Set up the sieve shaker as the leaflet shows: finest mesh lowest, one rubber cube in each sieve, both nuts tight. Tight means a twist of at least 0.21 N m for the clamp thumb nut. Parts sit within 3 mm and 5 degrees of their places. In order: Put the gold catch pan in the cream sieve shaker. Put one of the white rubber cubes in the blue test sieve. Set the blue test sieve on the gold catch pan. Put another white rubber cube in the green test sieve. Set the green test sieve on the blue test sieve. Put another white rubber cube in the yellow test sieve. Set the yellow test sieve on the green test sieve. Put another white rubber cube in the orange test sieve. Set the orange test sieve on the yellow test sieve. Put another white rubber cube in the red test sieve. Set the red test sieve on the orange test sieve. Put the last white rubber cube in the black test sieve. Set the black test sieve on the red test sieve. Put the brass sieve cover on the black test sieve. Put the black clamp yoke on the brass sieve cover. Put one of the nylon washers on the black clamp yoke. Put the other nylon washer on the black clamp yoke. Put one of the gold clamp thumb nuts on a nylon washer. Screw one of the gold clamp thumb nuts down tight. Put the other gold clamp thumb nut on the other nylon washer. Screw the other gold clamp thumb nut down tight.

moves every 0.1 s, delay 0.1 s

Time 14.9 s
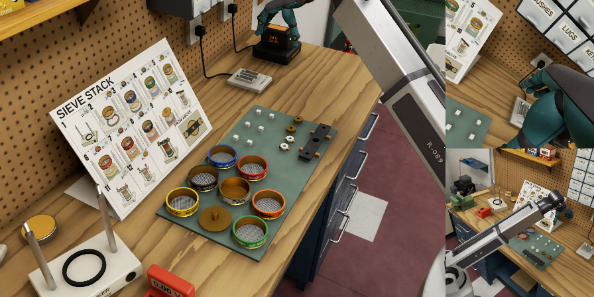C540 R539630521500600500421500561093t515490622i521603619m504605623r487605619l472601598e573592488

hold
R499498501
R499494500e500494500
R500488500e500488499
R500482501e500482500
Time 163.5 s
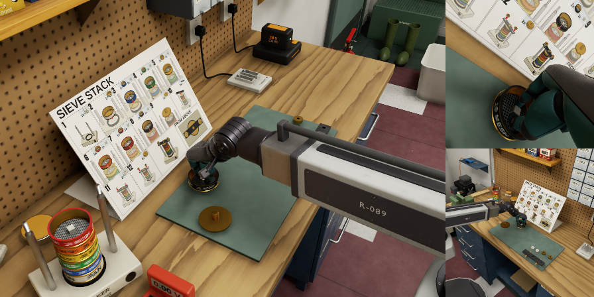C540 R490693450509599510428500569000t515537622i516564622m507532572r493529565l483531557e526639412

R500500501t500498500i500502500
Ri500502500
Rt500496500i500502500m500501503r499500503l500500502
Rt500494500i499502500m500500506r499499505l500500505
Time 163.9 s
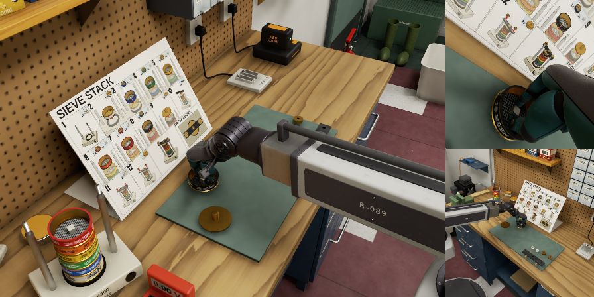C540 R490693450509599510428500569000t515536621i516565623m507532571r493529565l483531557e526639412

R499499501t500494500i499503500m500502511r499502509l500501510
R498491502t500492500i499506500m500502507r500502507l500501506
R497482502t500492500m500502506r500502505
R498478502t500495500i500503500r500501503l500501502
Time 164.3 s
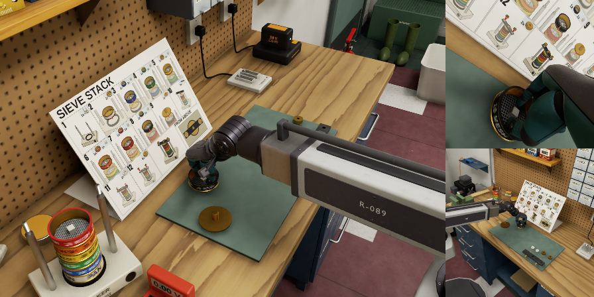C540 R490691450509599510428500569007t515529621i515569623m507534581r492530574l483531565e525638412

R499480501m499501503r500501503l500501506
R500488501i500499500m499501503
Rm499501503
Rm500501502
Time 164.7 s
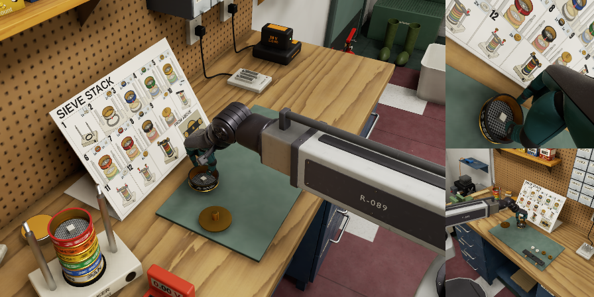C540 R489683450509599510428500569015t515524621i515572623m506535584r492531578l482532569e525631412

hold
hold
Rt500496502i501505501m500502504
Rt500486503i502515500m499512519
Rt500475502i504525498m497539534
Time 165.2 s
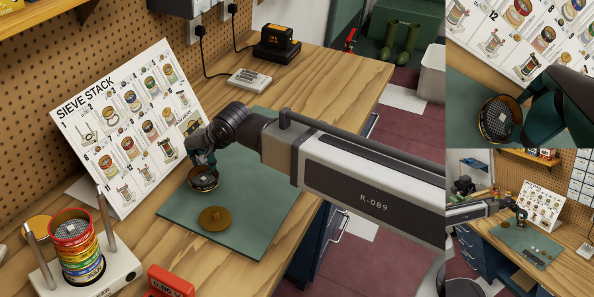C540 R489683451509599510428500569024t515519623i516577623m505539592r492532578l482532570e525631412

Rt500472499i507525496m499560531
Rt500479498i506519496m501549517
Ri505509498m502531503
Rm502515499
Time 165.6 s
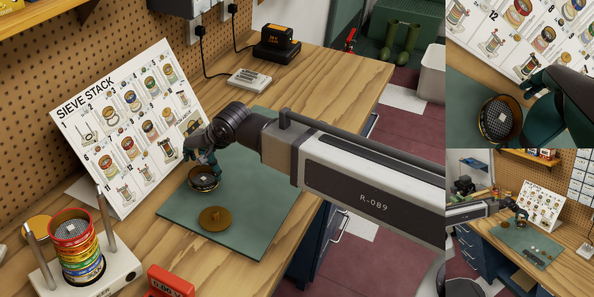C540 R489683451509599510428500569093t515492623i523603619m506597623r492532578l482532570e525631412

hold
R500502500t500501500i500499501m500499500
R500508500t500505500i500496501
R501515501t501505501i500498501m500497501
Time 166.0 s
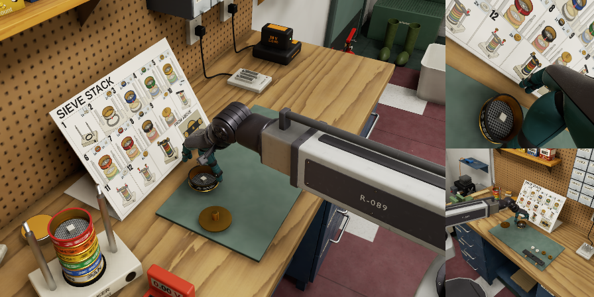C540 R489684450509599510428500569093t515491622i524602620m506602623r492532578l482532570e525632412

R501519501t500499500m500499500
R501518501500500499500t500501500i500499501
R500511501t500504500i499500500m500497500l500501500
Rt500499499i500499500m500500499l500500501
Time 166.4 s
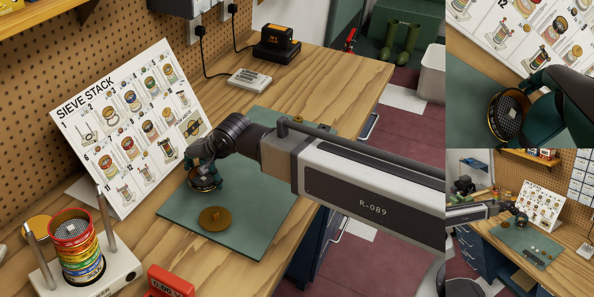C540 R490691451510599510428500569090t515495623i524600620m506600623r492532578l482532570e525638412

Rt500500499m500501500
Rt500503500i500497501m500498500r500499498l500500499
Rt500501500i500503499m500498500r499500500l500500501
Rt500503500i500501500m500494500
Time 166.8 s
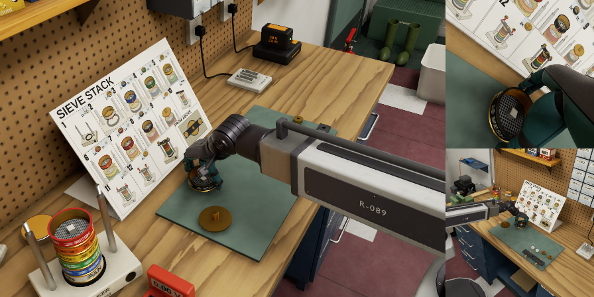C540 R490692451510599510428500569087t515496622i524599621m506599623r492531578l482532570e525638412

Rt500505500i500497501m500492500
Rt500509500i500492502m500495500
Rt500504500i500490502m500495500r500500499
Rt500503500i500496501m500499500
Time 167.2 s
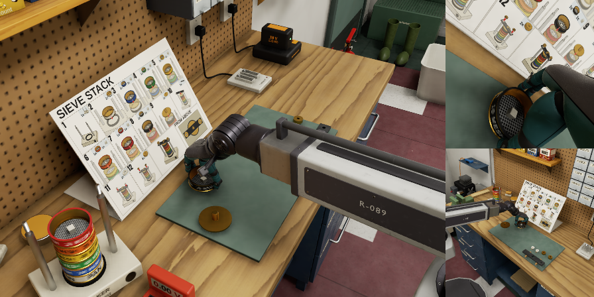C540 R490692451510599510428500569077t515502622i524595622m506592623r491532579l482532571e525638412

Rt500499500i500496501
Rt500508500i500492501m500497500r500499498l501500499
Rt500515500i499488501m500493500r500499496l501499497
R500499500t501520499i499488501m500490499l502499496
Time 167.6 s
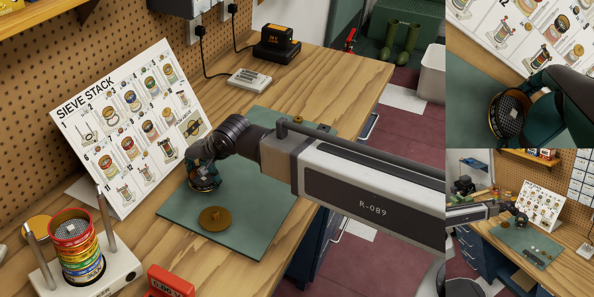C540 R490691451510599510428500569074t515502622i524590623m506590623r491531577l482531569e525638412

R500490500t501520499r500499496l502499496
R500481501t502522499i499488501m500491499r500499496l502500496
R500476501r500499496l502500496
R500478501t501520499r500499496l501500496
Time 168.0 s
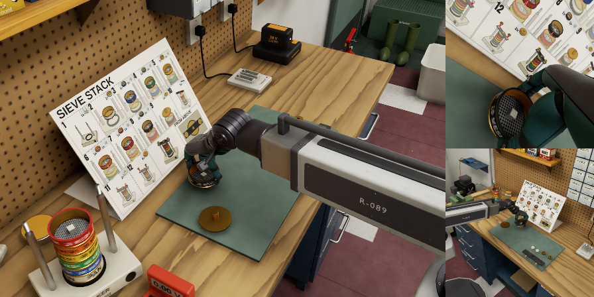C540 R490686450510599510428500569072t515502622i524590623m506590623r491530574l483531565e525635412

R499486501r500499496l501499496
hold
Rr500499496l500500497
hold
R499499500r500500496
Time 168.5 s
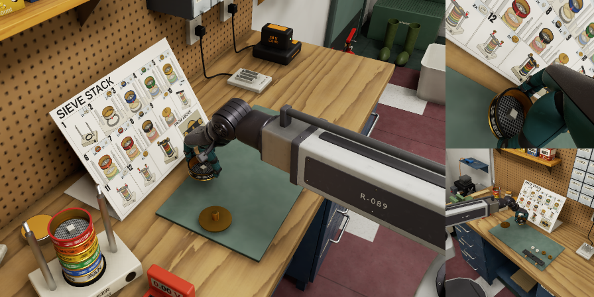C540 R490682450510599510428500569072t515502622i524590623m506589623r491529569l484530559e525630412

R490494498500501500500r500500496l500501499
R479488496
R468480492500501500500
R461475487500501500500r500500497l501500500
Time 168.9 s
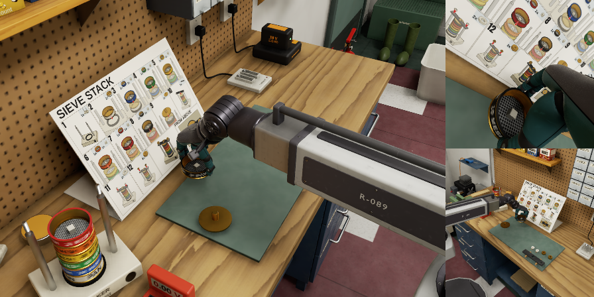C540 R484678449510599510428500570072t515502622i524590623m506589623r492529566l483531557e521628411

R458471484
R458470481500501501500
R460469478500501501500
R462469475500502500500
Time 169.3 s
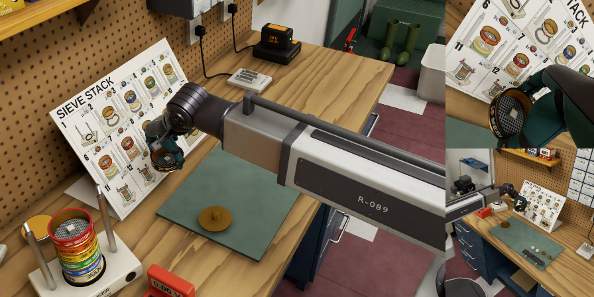C540 R467666442510599510430500571072t515502622i524590623m506589623r492528565l483531556e506618406

R465469472
R467468470
R470468468500501501500
R472469466500502501500
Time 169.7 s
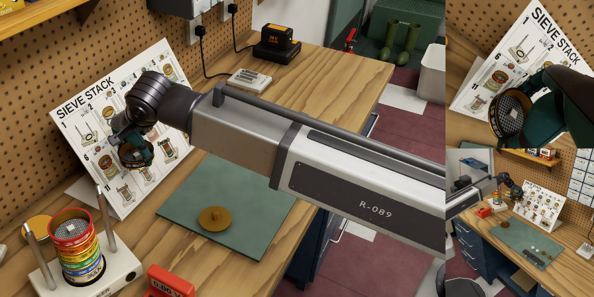C540 R451651428510599510431500573072t515502622i524590623m506589623r492528565l483531556e489604394

R473469465
R474468463499501500500
R475469463499501500500
R476470463500502500500
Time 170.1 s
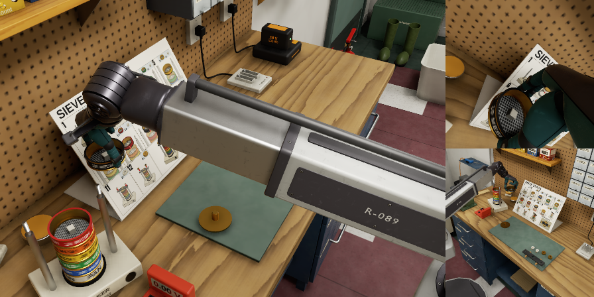C540 R441639414510599510433500574072t515502622i524590623m506589623r492528565l483531556e481596384

R479474458
R483480454499501500500
R489487451499501500500
R494496451
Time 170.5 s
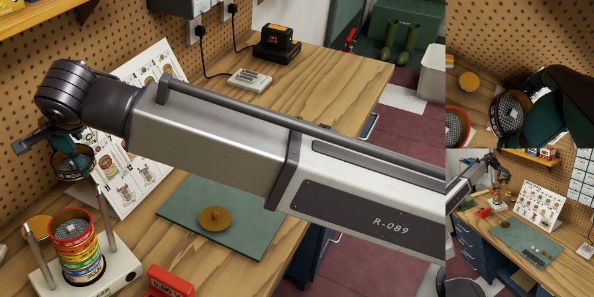C540 R432630395511599509434500575072t515502622i524590623m506589623r492528565l483531556e472587369

R497516460500501500500
R498533474
R499535489
R500528498
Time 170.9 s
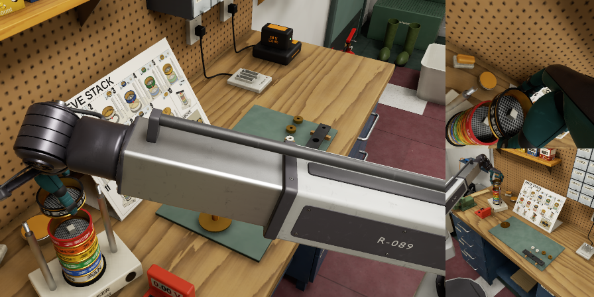C540 R431638380511599510435499576072t515502622i524590623m506589623r492528565l483531556e470591354

R501515502
R500505502
R500500501
hold
R500501501
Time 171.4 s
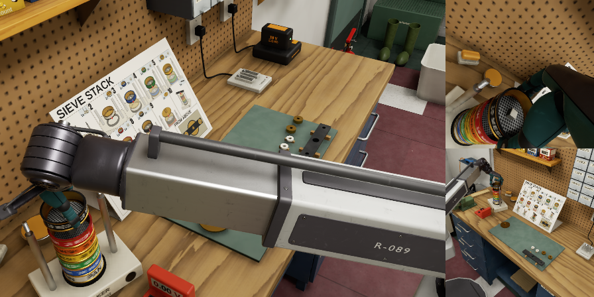C540 R431643380511599509435500576072t515502622i524590623m506589623r492528565l483531556e471598353

R500506501499500500500
R501511500
R501511500
R500509500
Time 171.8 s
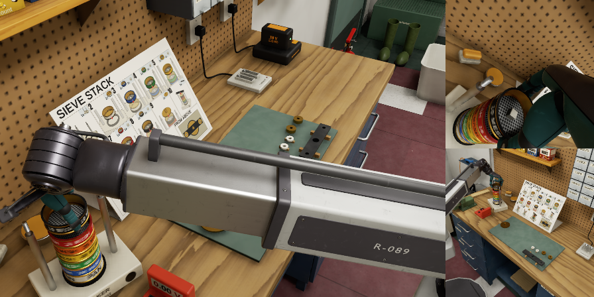C540 R431646380511599509435500576072t515502622i524590623m506589623r492528565l483531556e471600353

R500507501
R500505501
R500503501
hold
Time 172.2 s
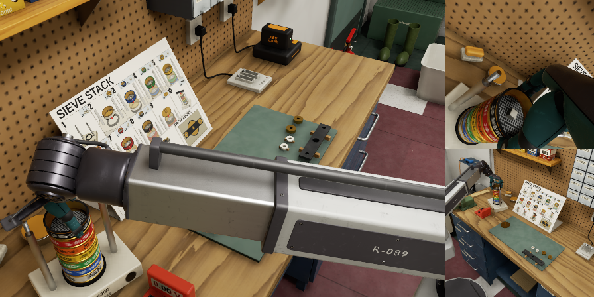C540 R431649379511599509435500576072t515502622i524590623m506589623r492528565l483531556e471603353

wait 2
R500500502t501515500i499492501m500494500
Rt500505500i500497500m500498500r500500499
Rt500499500i500501500m500501500r500500499l499500500
Rr499500500l499500500
Rt500499500m500501500r499500500l501500500
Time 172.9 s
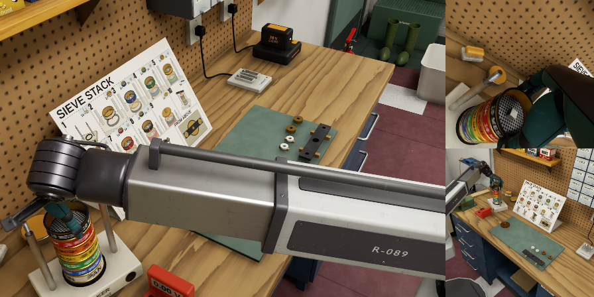C540 R431649379511599509435500576076t515501622i524592622m506591623r492528565l482531556e471603353

Rt500499500i499500500m500501500r501500500l501500500
Rt500497500i500502500m500503500r501500500
Rt500493500i500508498m500507500r500500503l500500502
Ri500509498m500507500r499501506l500500509
Rt500497500i500505499l500500507
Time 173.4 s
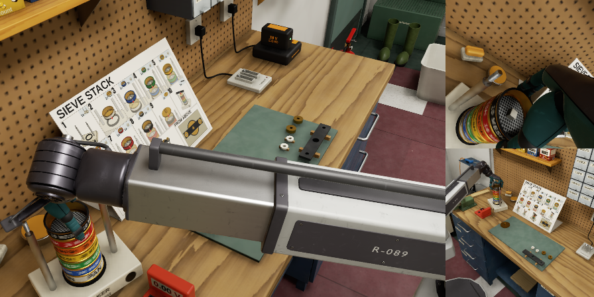C540 R431650379511599509435500576086t515496622i524597621m506596623r492528567l483531557e471603353

R500499501i500502499m500504500l499501510
R500492501t500499500i500502500m500504500r500501503
R500484501r500501503
R500477501r500501503l500502503
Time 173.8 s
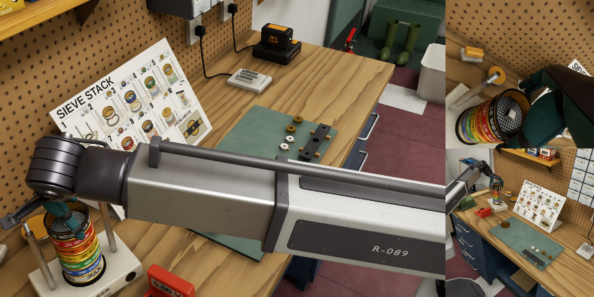C540 R431647379511599509435500576093t515493622i524601620m506601623r491530574l482531567e471602353

R500473502r500501503l500501502
R500476502l500501502
R500481502
R500490501r500500501
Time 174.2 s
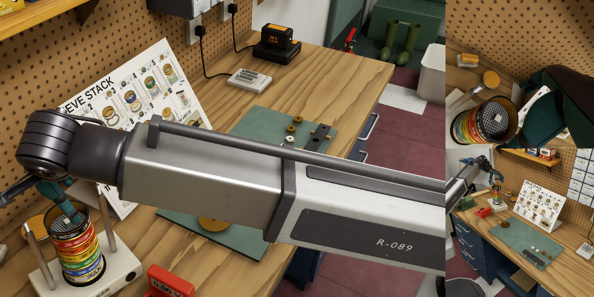C540 R431637379510599509435500576093t515493622i524602620m506602623r491531577l481532569e470592353

Rl501500501
hold
hold
R504491504500501500500t500503500i500497501m500496500l500500501
R510484507500503500500t500506500i500494502m500493500
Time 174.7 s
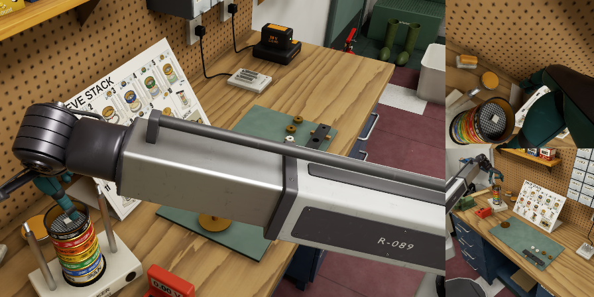C540 R431636379511599509435500576093t515493622i524602620m506602623r492531578l482532570e471590353

R522489513500509500500t500509499i500491502m500490500
R533500519500515500500t500510499i500490502m500489500
R539512523500517500500t500511500i500490502m500489500
R540520523500517500500t500511500i500491501m500489500
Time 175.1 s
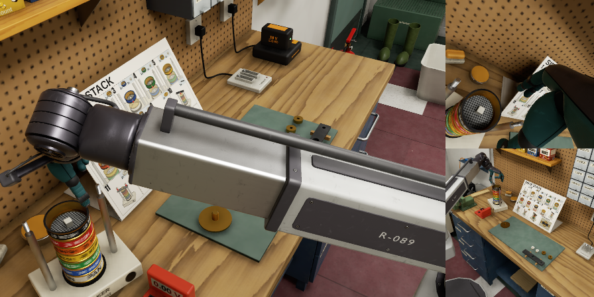C540 R439632384511599507445500584076t515502622i524593622m506592623r492531578l482532570e476588356

R539527523500516499500t500509500i500491500m500489500
R538532522500516499500t500507500i500490500m500489500
R537534521500516499500t500505500i500490500m500489500
R537534521500516499500t500505500i500495500m500495500
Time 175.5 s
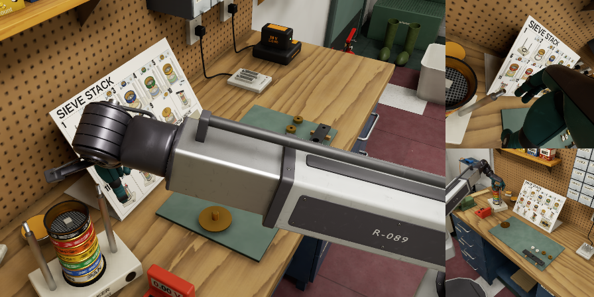C540 R458645394512599504469500595049t515514622i524579623m506577623r492531578l482532570e489601362

R536534522500515499500t500506500i500495500m500496500
R536534521500515499500t500507500i500496500
R537534521500515500500t500499500i500497500m500497500r500500499l501500500
R537533521501515500500t500506498i499493499m500495498r500499497l501500498
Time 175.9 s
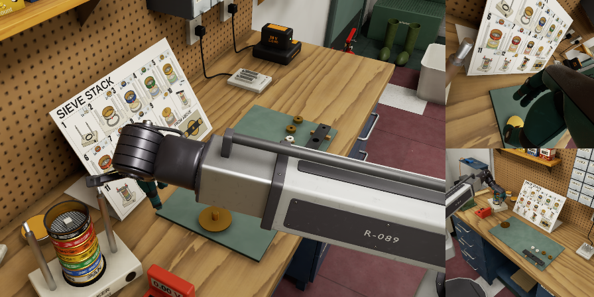C540 R473659402513599501491501600036t515521622i524573623m506571623r492531578l482532570e498613368

R536533521501515499500t500501500i500499500m500501500r500500499l501500500
R536534521500516499500t500501500i500499500m500501500
R535533521500515499500t500506499i500498500m500498500r500500499l501500500
R533531519500514499500t500500501i500501500m500501500r500500501l500501501
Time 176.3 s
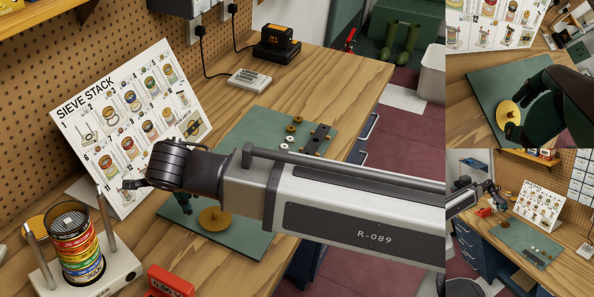C540 R489673410513599498513500599033t515522622i524570623m506570622r492531578l482532570e506624375

R526525515500511500500t500502500i500499500m500499500r499500500
R519518511500508500500t500499501i500502500m500502501
R510509507l500500501
R503503503i500502500
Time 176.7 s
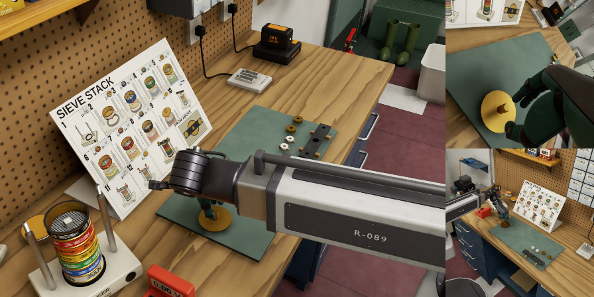C540 R498682415513599496527500596030t515524622i524569623m506570623r491531578l482532570e510630379

hold
hold
R498504504500503499500
R497509507500506499500r501500500
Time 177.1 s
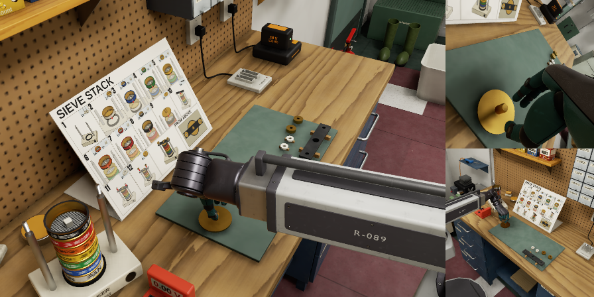C540 R499684416513599496529500596032t515524622i524571623m506571623r491531578l481532570e510631380

R496512507500507500500
R497513506500505500500
R498514504500503500500
R499513503
